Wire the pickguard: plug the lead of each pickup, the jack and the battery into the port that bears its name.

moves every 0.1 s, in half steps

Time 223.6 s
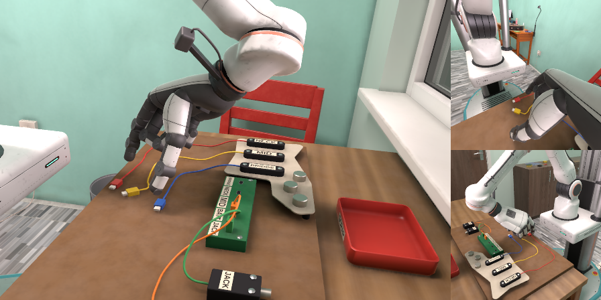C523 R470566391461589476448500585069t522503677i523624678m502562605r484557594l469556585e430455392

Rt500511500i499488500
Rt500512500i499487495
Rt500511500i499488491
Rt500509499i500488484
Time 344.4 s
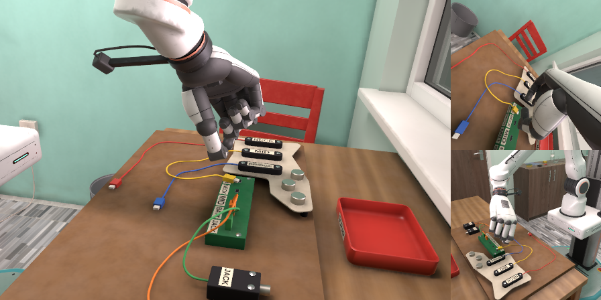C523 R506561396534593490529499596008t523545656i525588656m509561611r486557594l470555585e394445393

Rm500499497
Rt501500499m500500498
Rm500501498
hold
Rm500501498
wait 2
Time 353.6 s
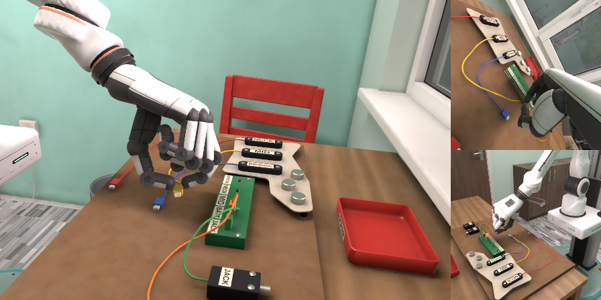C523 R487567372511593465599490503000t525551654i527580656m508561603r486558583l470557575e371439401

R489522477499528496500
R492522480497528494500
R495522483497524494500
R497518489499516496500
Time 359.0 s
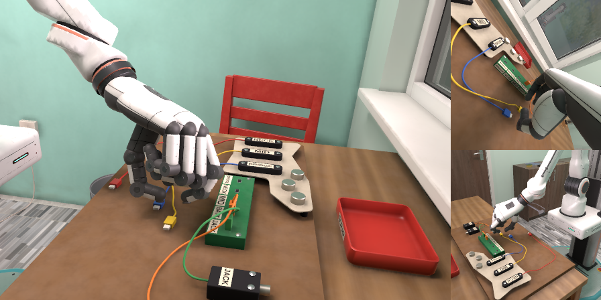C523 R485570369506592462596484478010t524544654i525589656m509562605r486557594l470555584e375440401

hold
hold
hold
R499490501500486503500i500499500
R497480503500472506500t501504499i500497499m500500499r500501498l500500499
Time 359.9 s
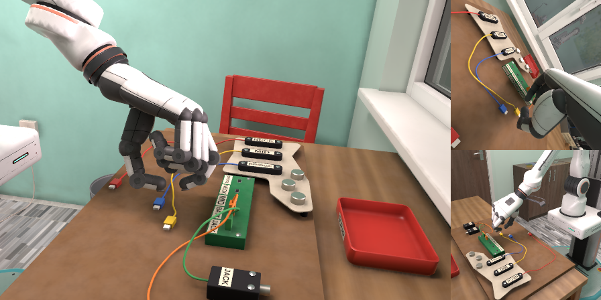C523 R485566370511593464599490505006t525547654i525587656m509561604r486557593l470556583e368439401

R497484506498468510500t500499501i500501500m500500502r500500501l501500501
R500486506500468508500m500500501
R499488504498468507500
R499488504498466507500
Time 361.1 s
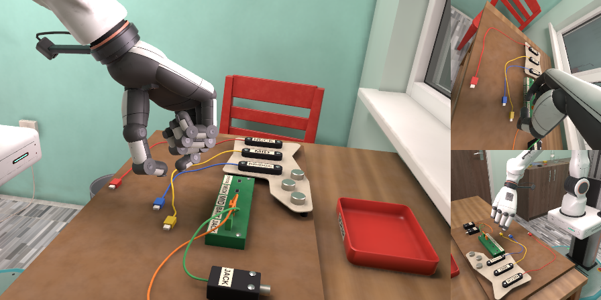C523 R485560373519593467566513574007t524546654i525588656m509562605r486557594l470556584e373439398

R499498501497470511500
R500498503497468511500
R500500503497468511500
R500500500496470510500
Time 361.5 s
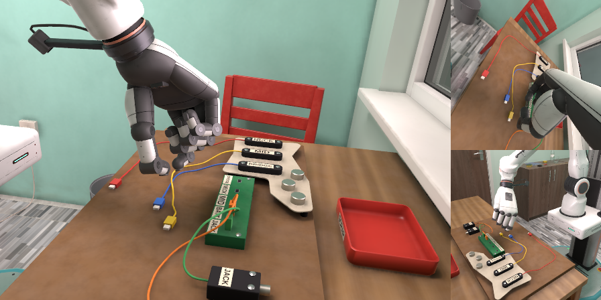C523 R485560374520593469544520588007t524546654i525588656m509562605r486557594l470556584e379440395

R500502500496470510500
R500502503496468513500
R499502501496468513500
R500502500496470513500
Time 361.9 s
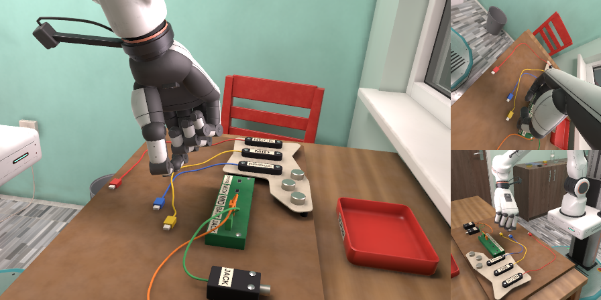C523 R485561374519594470520526595007t524546654i525588656m509562605r486557594l470556584e385442393

R500502500496470513500
R500504500496470513500
R500504500496470513500
R500504500496470513500
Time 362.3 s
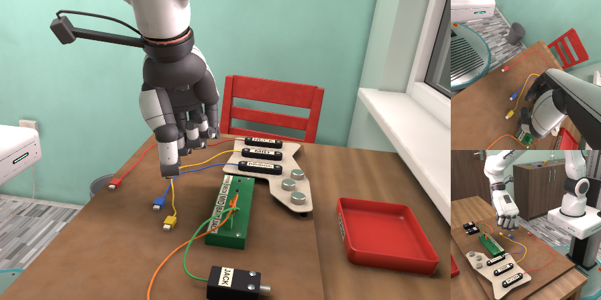C523 R485562375517594471497530595007t524546654i525588656m509562605r486557594l470556584e393445392

R499504499496470513500
R500504500496470513500
R500506500494470514500
R499506499494470514500
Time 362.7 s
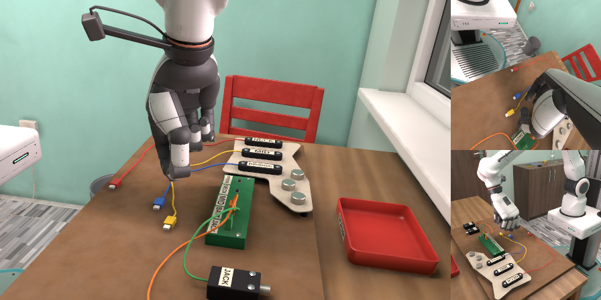C523 R485564375514595471469532589007t524546654i525588656m509562605r486557594l470556584e401448391

R499506499494470514500
R500506497494470514500
R499508499493470515500
R499508499493470515500
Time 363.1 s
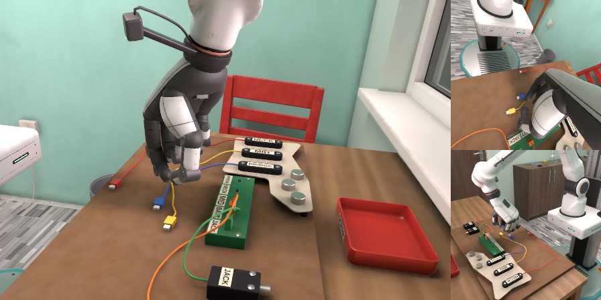C523 R485565374512595470448531580007t524546654i525588656m509562605r486557594l470556584e408452392

R501506499493472515500
R500506497494472517500
R500508497494472517500
R499508496494472517500
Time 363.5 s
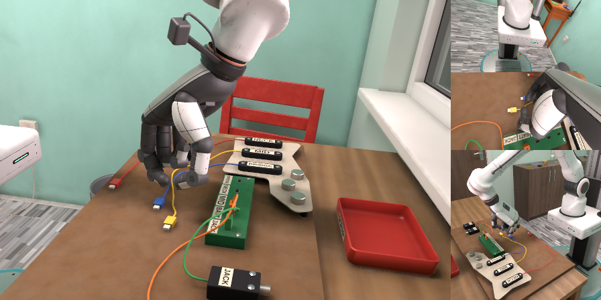C523 R485568374506594468426526562007t524546654i525588656m509562605r486557594l470556584e416457393

R499508496493472518500
R500510497493472518500
R500510497493472518500
R500508497493474518500
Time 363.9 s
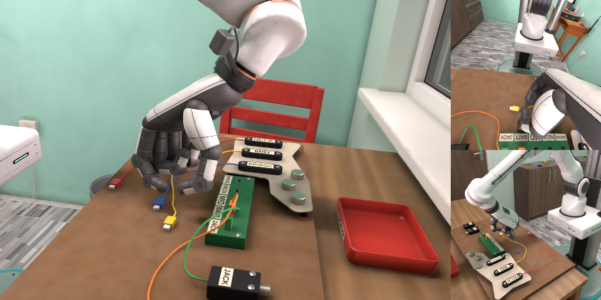C523 R485570373500593464411517543007t524546654i525588656m509562605r486557594l470556584e423463396

R500508497493474518500
R500510497491474520500
R500510494491474520500
R500510494493476518500
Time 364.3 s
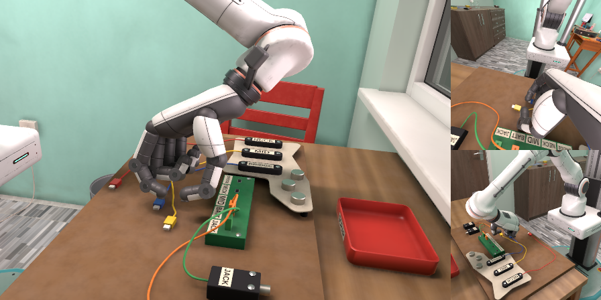C523 R485572373495591459403506525007t524546654i525588656m509562605r486557594l470556584e429469400

R500506497494486511500
hold
R497498500500500500500
hold
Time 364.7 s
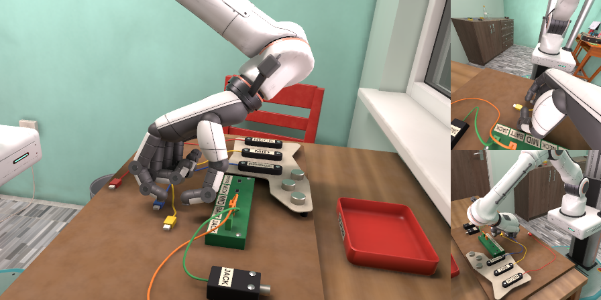C523 R485573372492589455401500516007t524546654i525588656m509562605r486557594l470556584e431471401

hold
R497502494
R496506493
R496508493
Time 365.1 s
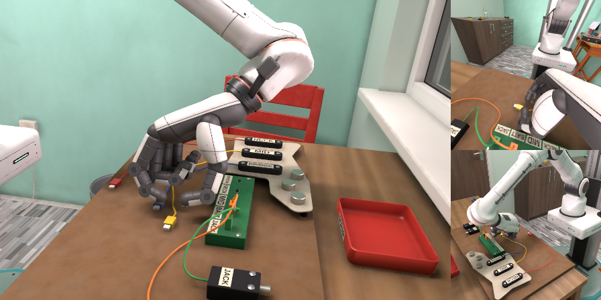C523 R485574371492589456401500517007t524546654i525588656m509562605r486557594l470556584e431471401

R496508493
R494506491500502500500
R494506491
R496506493
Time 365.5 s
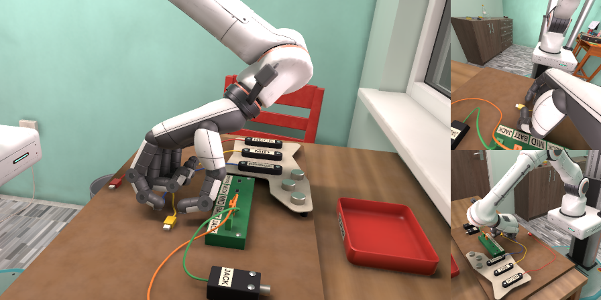C523 R484576370492589456402500518007t524546654i525588656m509562605r486557594l470556584e431472400

R496508493
R496506493
R496506496
R497504500
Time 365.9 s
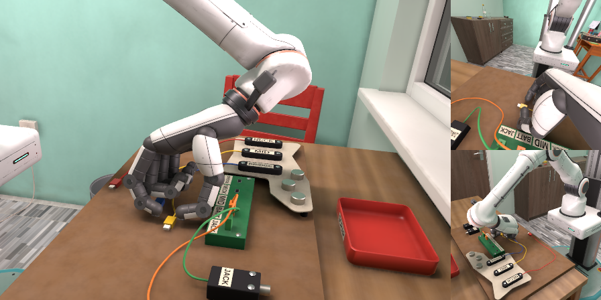C523 R483578368492589456402500518007t524546654i525588656m509562605r486557594l470556584e432472399

R499504501
R500504500
R499504499
R499504499t500499500
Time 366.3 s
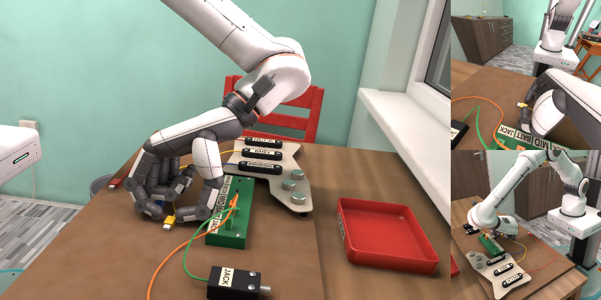C523 R483579369492589456402500518006t525547654i525588656m509562605r486557594l470556584e432472399

R499504499
R499504499t500498500
R499504499t499498501
R499498499500500500500
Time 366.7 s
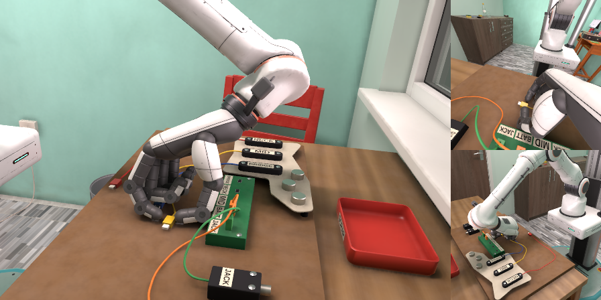C523 R483580369492589456402500517006t525547654i525588656m509562605r486557594l470556584e432473399

Rt499497501
hold
hold
hold
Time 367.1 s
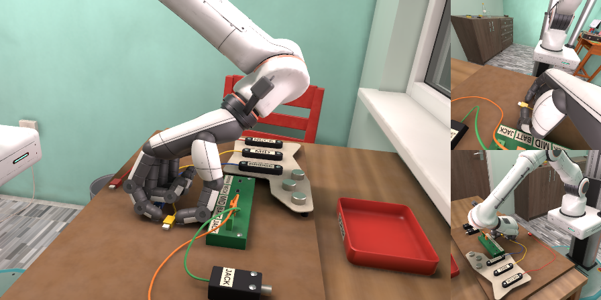C523 R483580368492589456402500517007t524546654i525588656m509562605r486557594l470556584e432472399

hold
Rt500498501
hold
hold
R499498499
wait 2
Rt500504500i500496500
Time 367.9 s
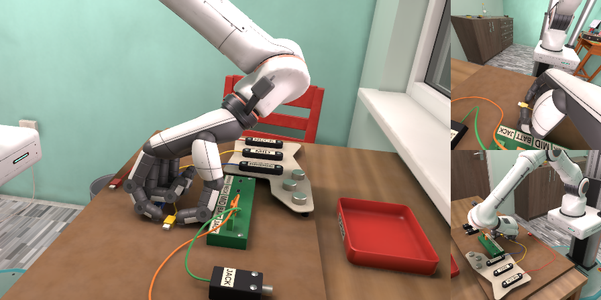C523 R483580368492589456402500517008t524545655i525588656m509562605r486557594l470556584e432472399

R500498500t500505500
Rt500505500i500496501
Rt500504500i500495501
Ri500495500
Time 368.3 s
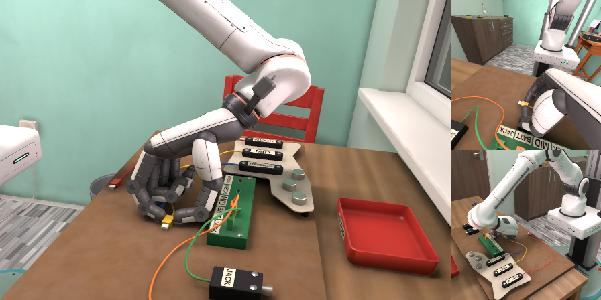C523 R484579369492589456402500517000t524551655i525583658m509562605r486557594l470556584e432473399

Rt500503500i500498500
Rt500501499i500497498
Rt500504497i501494496m500500496r500500496l500501497
Rt501507496i502491495l501500496
Rt501507496m500500495r500500496l501501496
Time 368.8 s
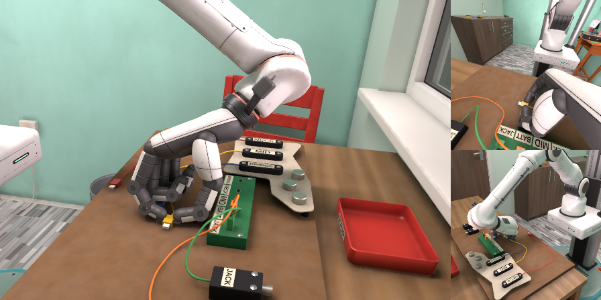C523 R484579369492589456402500517000t524551654i526581656m509562602r486557591l470556582e432473399

Rt501508496i501491496m500500495r500500496l501501496
Rr500500496
R500498497m500500496r500501496l500501497
Rm500500496r500501496l500501497
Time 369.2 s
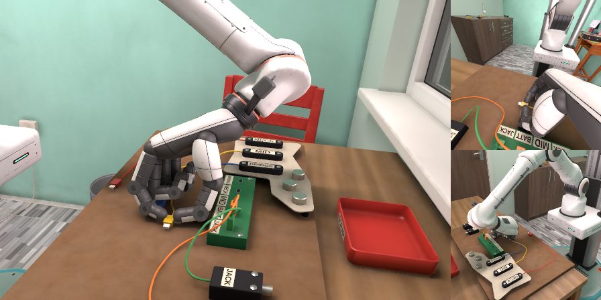C523 R484579368492589456402500517000t524551654i526581657m509562597r486557586l470557577e432473399

hold
Rm500500496r500501496l500501497
Rm500501496l500501497
hold
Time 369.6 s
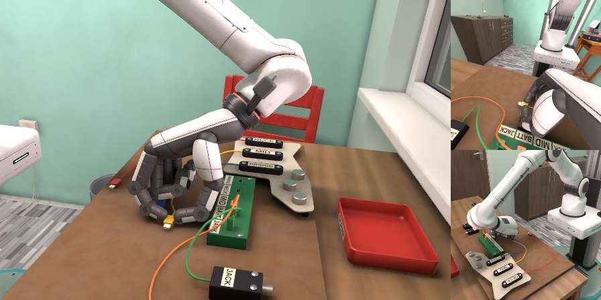C523 R484579368492589456402500517000t524551654i526581657m509562592r486559582l469559574e432473399

Rm500502498r499502498
hold
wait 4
R499500501
hold
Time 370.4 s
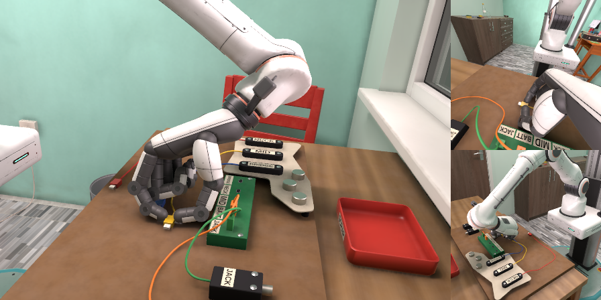C523 R484580368492589456402500517000t524551654i526581657m509564590r486560580l469559573e432473399

R497498500
hold
hold
R499488501504502499500
R499478504509506497500
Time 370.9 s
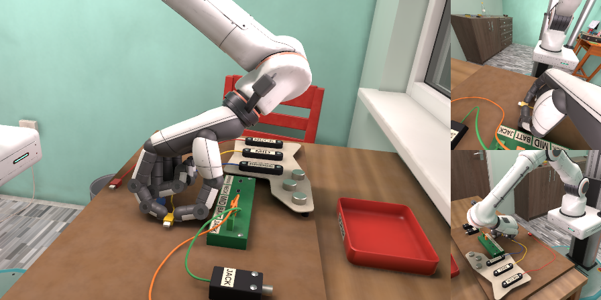C523 R484578369492590457402500519000t524551654i526581657m509564590r486560580l469559573e432472399

R499476504516510493500
R499480501524514490500
R500482500528518489500
R501482501530518488500
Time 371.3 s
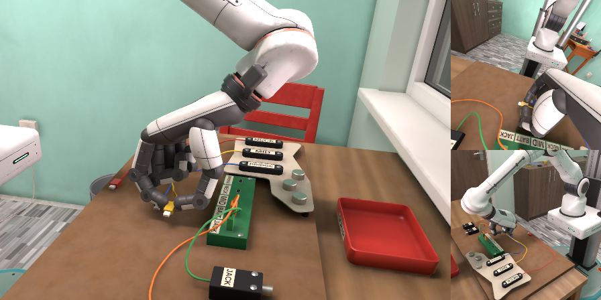C523 R484574371495597475405503530000t524551654i526581657m509564590r486560580l469559573e428468394

R501484504530518488500
R501484504528518486500
R503486503527520485500
R503486503526520483500
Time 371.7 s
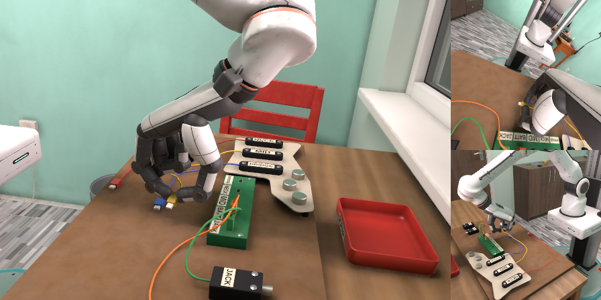C523 R486571372503600493409506542000t524551654i526581657m509564590r486560580l469559573e423464388

R503488503526518483500
R504488504526518483500
R504490504526520483500
R504490504524520482500
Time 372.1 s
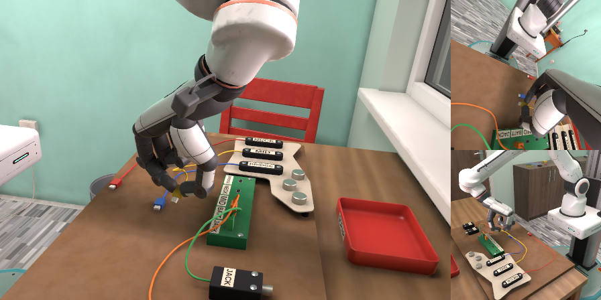C523 R488569374516598511417508556000t524551654i526581657m509564590r486560580l469559573e417460383

R504490504523520480500t502509496i501492496m500500499r500501499
R506490506523522480500
R506492506521522479500
R506492506520520480500
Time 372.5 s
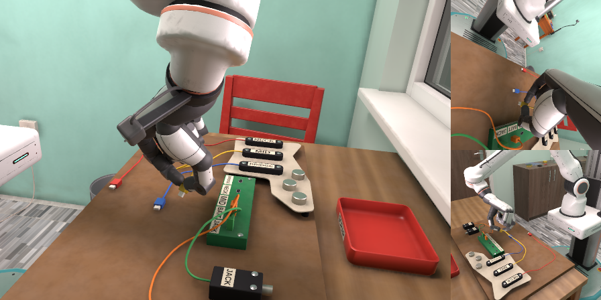C523 R490566376534591523429509570000t525551654i526581657m509564589r486561580l469559572e411457380

R506492506520522480500
R507494504519522479500
R507496504517522478500
R506496506516524479500
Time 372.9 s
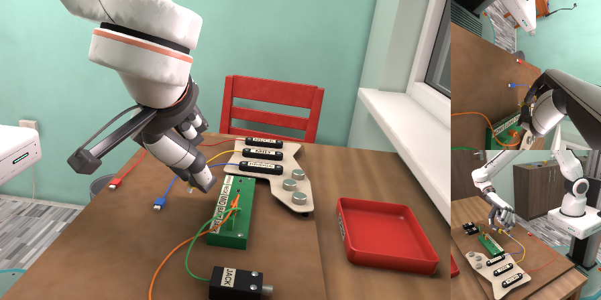C523 R494565377554580528445508583000t525551654i526581657m509564589r486561580l469559572e405453378

R507496507516524479500
R508494506516524479500
R508496506516526479500
R508498506513526479500
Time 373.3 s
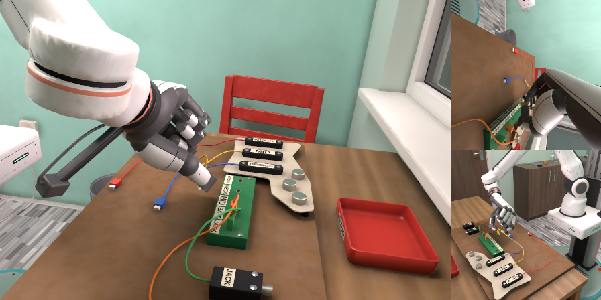C523 R497563377570567524464505593000t525551654i526581657m509564589r486561580l469559572e400451378

R508500506513526479500
R511498506512526480500
R511500506510528479500
R511500506510528479500
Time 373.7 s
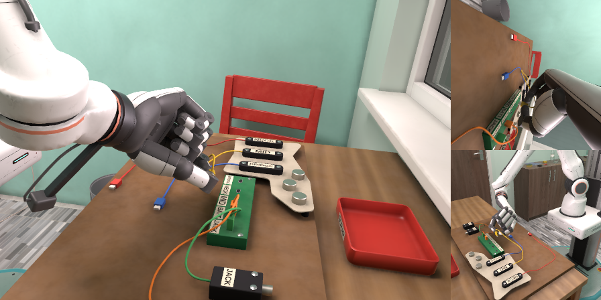C523 R500563378583554512485501599000t525551654i526581657m509564589r486561580l469559572e396449378

R511500503509528480500
R511502503507528482500
R513504504509530483500
R514504503509528483500
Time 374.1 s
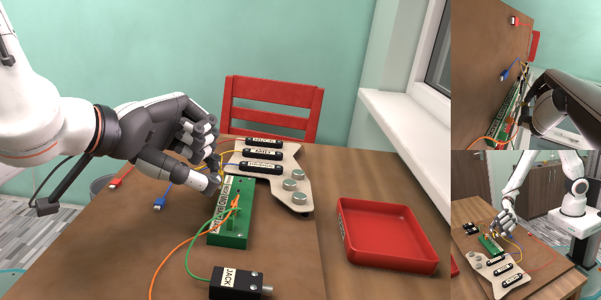C523 R504563377591542496507495600000t525551654i526581657m509564589r486561580l469559572e395448380

R517508500504520487500i502491496
R521512499502512493500
R521512499
R517510500
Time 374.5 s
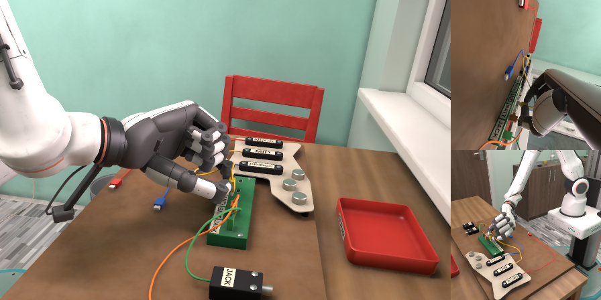C523 R509566376592538489515493599000t525551654i526580657m509564589r486561580l469559572e399450379

R508504500
hold
R497498500
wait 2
R500502500
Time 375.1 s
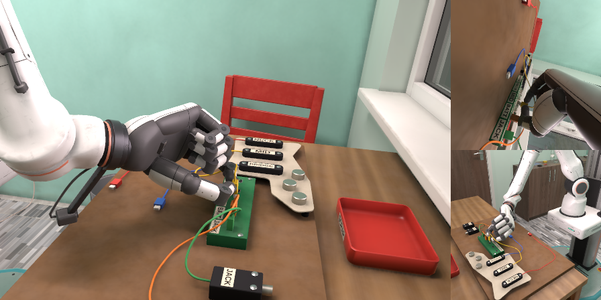C523 R509566376592538489514493599000t525551654i526580657m509564589r486561580l469559572e401451378

R503504500
R503504500
R501504499
hold
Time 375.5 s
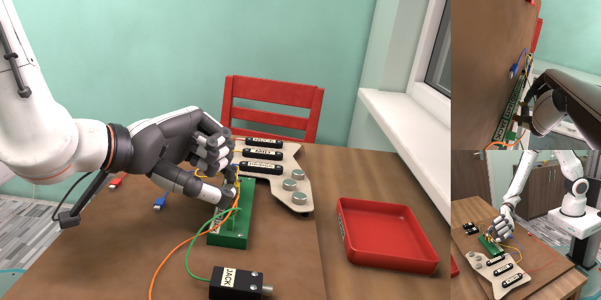C523 R510567376592538490514493599000t525551654i526580657m509564589r486561580l469559572e402452378

hold
hold
R500500500
R499502499
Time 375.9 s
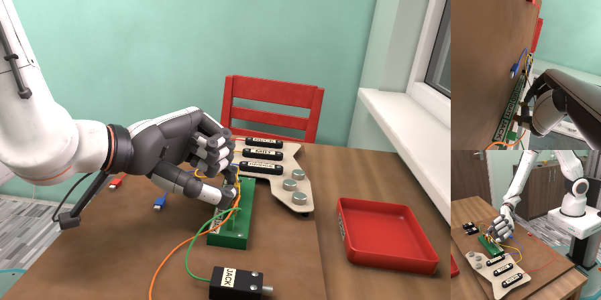C523 R510568376592538489514493599000t524551654i526580657m509564589r486561580l469559572e402452378

R499502499
R499502499
R500502500
hold
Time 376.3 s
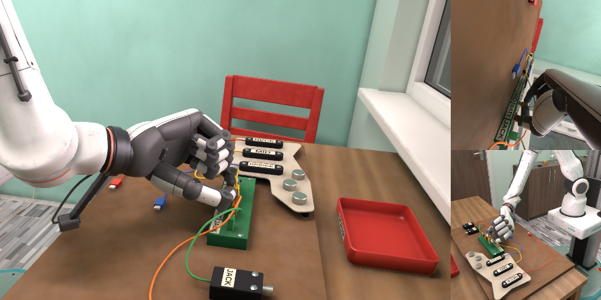C523 R510568376592538489514493599000t524551654i526580657m509564589r486561580l469559572e402452377

R500500503
R500500503
hold
R500500500
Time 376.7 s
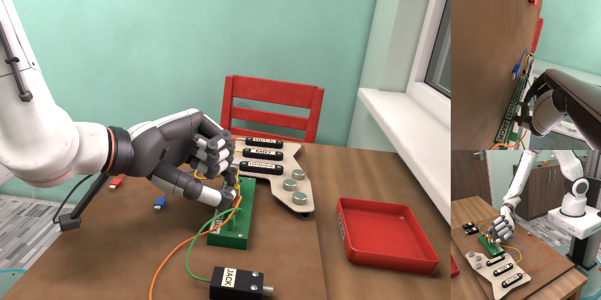C523 R510568376592538489514493599000t524551654i526580657m509564589r486561580l469559572e403452377

R499502499
hold
hold
hold
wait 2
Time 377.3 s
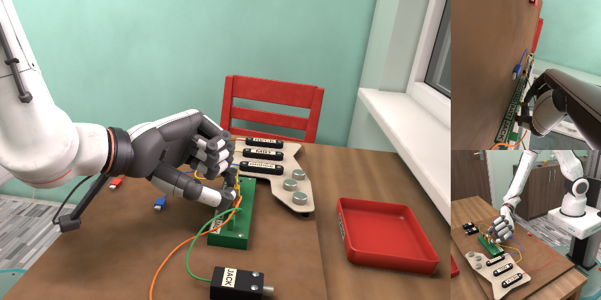C523 R510569376592538489514493599000t524551654i526580657m509564589r486561580l469559572e403452377

hold
hold
hold
hold
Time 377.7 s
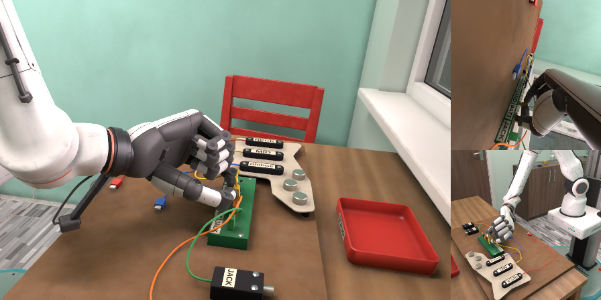C523 R510569376592538490514493599000t524551654i526580657m509564589r486561580l469559572e403452377

R500502500501498499500t501511495i501489494
R499502499501494499500t502514493i502486492
R499502499500494500500t502515493i503485492
R500502500500494500500
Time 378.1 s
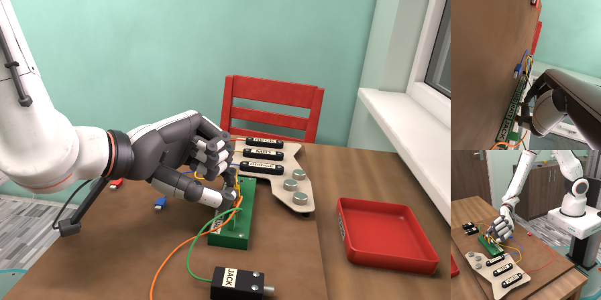C523 R510569376592538492511492599000t524551654i526581657m509564589r486561580l469559572e403453376

R500502500500500500500
R500502500500506500500
R500502503500510500500
R500502503500510500500
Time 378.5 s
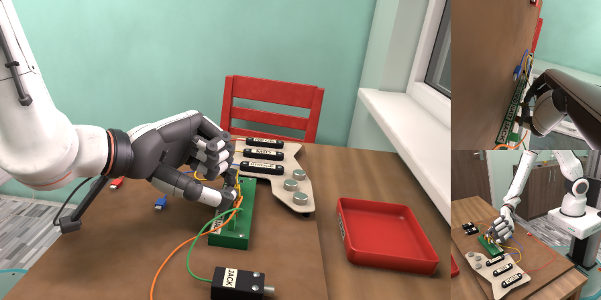C523 R510569376592538489515492599000t523552654i527580657m509564589r486561580l469559572e403453377

R500502500500504500500
R499504499500496500500
R499504499500494500500
R499504499499496501500
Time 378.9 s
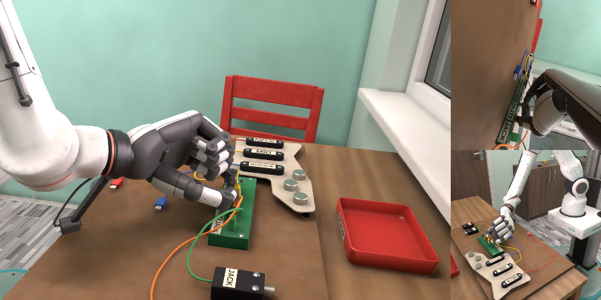C523 R510569376592538490514492599000t522552654i527581657m509564589r486561580l469559572e403453377

hold
R499502499500498500500
hold
hold
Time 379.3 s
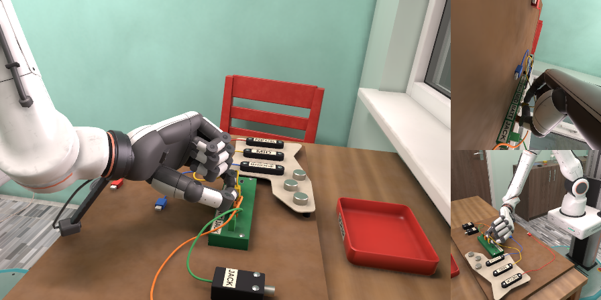C523 R510569376592538491512493599000t522552654i527580657m509564589r486561580l469559572e404453376

Rt504515493m499498503
Rm499500505
Rm500500505
Rm500500505
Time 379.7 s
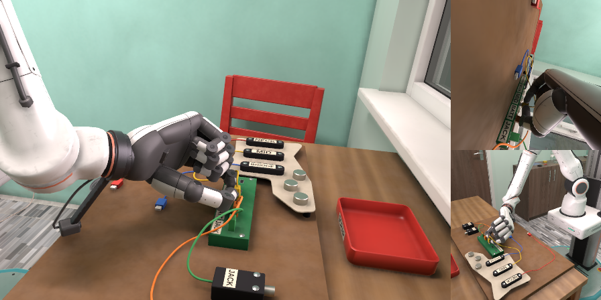C523 R510569376592538491513493599000t522552654i527580657m509563594r486561580l469559572e404453376

Rm500500505
Rm499500505
Rm500501505
Rm500501506
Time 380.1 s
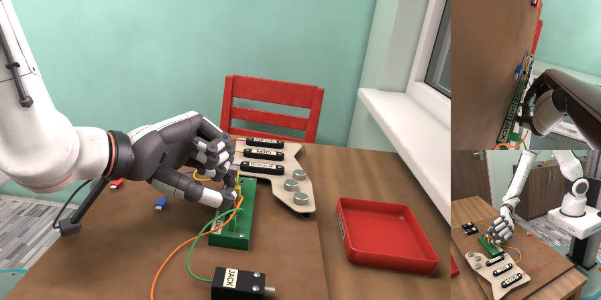C523 R510569376592538491513493599000t522552654i527581657m508563600r486561580l469559572e404453376

Rm500501506
hold
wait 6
Rm500496500
R499500501m500502506
